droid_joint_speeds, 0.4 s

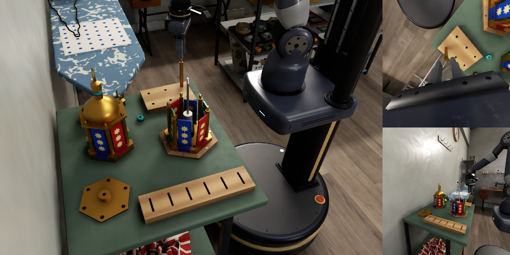R joints 21 16 104 1 60 8, 386 -123 155, 0 1 -100, 50 87 1, 24. Torso joints 480. Base. Camera 671 752 683, -25 -68 -68, -94 34 0

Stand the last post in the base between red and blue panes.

[0.00, 0.03, 0.02, 0.00, -0.05, 0.00, 0.79, 0.000, 0.000, 0.000, 0.000]
